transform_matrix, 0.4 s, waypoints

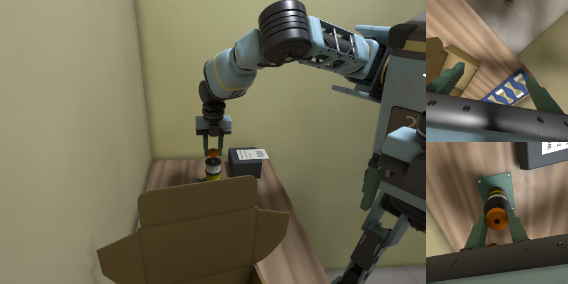R 340 -528 157, 0 0 -100, -86 51 0, 35. L 429 52 336, 0 1 -100, 0 100 1, 110. Camera 813 119 602, -53 -72 -45, -81 59 1
right matrix: -0.505 -0.863 -0.002 0.340 -0.863 0.505 -0.001 -0.528 0.002 0.001 -1.000 0.157; gripper: 0.035
left matrix: -1.000 -0.002 0.000 0.429 -0.002 1.000 0.009 0.052 0.000 0.009 -1.000 0.336; gripper: 0.110

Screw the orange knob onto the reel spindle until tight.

right matrix: -0.505 -0.863 -0.001 0.340 -0.863 0.505 -0.001 -0.528 0.002 0.000 -1.000 0.142; gripper: 0.000
left matrix: -1.000 -0.001 0.000 0.429 -0.001 1.000 0.009 0.052 0.000 0.009 -1.000 0.336
